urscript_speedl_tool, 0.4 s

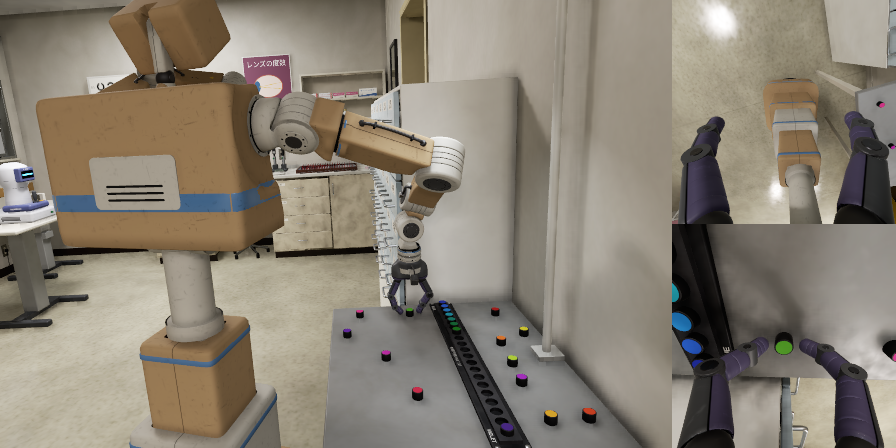R 166 502 1130, 0 99 12, -100 0 3, 33, tips 0 -25 146, 0 24 147. L -279 193 1359, 0 100 0, 96 0 -29, 126, tips 0 75 146, 0 -74 147. Base. Camera 523, -1 22 97, 100 6 0

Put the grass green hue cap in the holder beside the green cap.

speedl(in_tool([0.000, 0.000, 0.000, 0.00, 0.00, 0.00]), a=5) # right
rq_move(217) # right
set_thumb([0.000, 0.017, 0.000]) # right
set_index([0.000, -0.020, -0.002]) # right
speedl(in_tool([0.000, 0.000, 0.000, 0.00, 0.00, 0.00]), a=5) # left
rq_move(0) # left
set_thumb([0.000, 0.000, 0.000]) # left
set_index([0.000, 0.000, 0.000]) # left
set_base([0.000, 0.000, 0.000])
